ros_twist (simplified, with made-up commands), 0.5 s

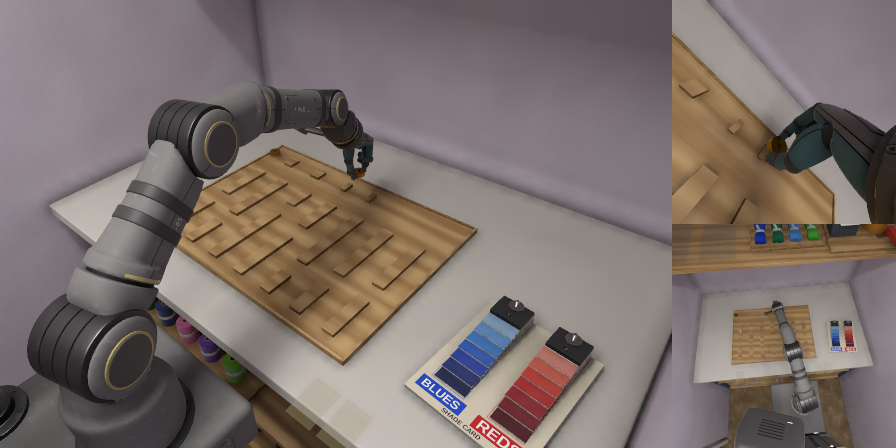R 676 115 89, 1 0 -100, 100 0 1, 11, tips 13 22 104, 13 55 105, 6 37 55. Base. Camera -25 -444 651, 58 53 -62, 65 -76 -4

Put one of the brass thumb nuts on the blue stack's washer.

twist: {linear: {x: -0.062, y: -0.228, z: 0.001}, angular: {x: 0.00, y: 0.00, z: 0.00}}
gripper: {position: 0.000}
thumb: {thumb_x: 0.000, thumb_y: 0.000, thumb_z: 0.000}
index: {index_x: 0.000, index_y: 0.000, index_z: 0.000}
middle: {middle_x: 0.000, middle_y: 0.001, middle_z: -0.003}
cmd_vel: {linear: {x: 0.000, y: 0.000}, angular: {z: 0.000}}
